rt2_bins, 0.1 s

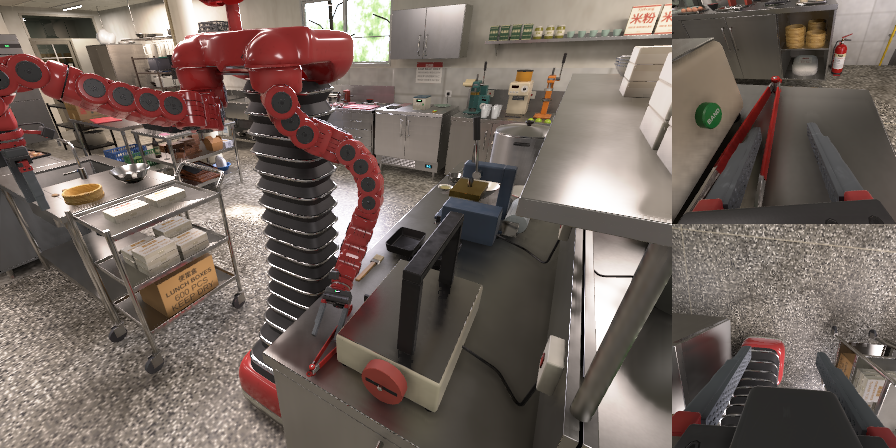R 655 -168 437, 0 0 -100, 0 -100 0, 80. L 314 447 20, 87 21 -44, 24 -97 0, 56. Camera 856 873 747, -73 -50 -47, -56 83 -3

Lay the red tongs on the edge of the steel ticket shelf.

0 128 128 128 128 128 128 0 128 128 128 128 128 128 76
